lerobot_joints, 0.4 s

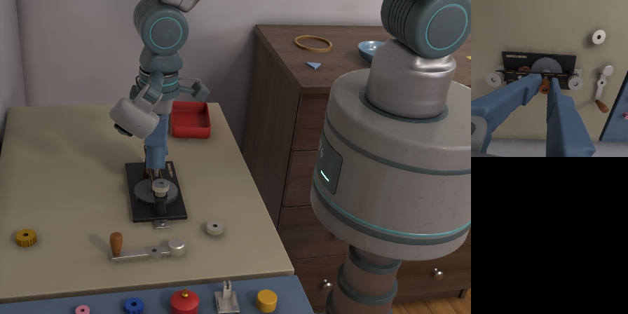R joints -12 36 115 0 28 19, 508 102 88, 0 0 -100, 12 99 0, 16. Torso joints 257. Base. Camera 523 991 652, -15 -84 -52, -99 11 10
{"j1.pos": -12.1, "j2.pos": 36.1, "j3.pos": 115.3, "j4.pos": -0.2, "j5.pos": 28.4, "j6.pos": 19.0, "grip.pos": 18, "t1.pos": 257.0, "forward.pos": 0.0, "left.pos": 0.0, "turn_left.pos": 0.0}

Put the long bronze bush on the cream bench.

{"j1.pos": -12.2, "j2.pos": 30.6, "j3.pos": 116.8, "j4.pos": -0.1, "j5.pos": 32.5, "j6.pos": 24.0, "grip.pos": 12, "t1.pos": 257.0, "forward.pos": 0.3, "left.pos": 0.0, "turn_left.pos": 0.0}
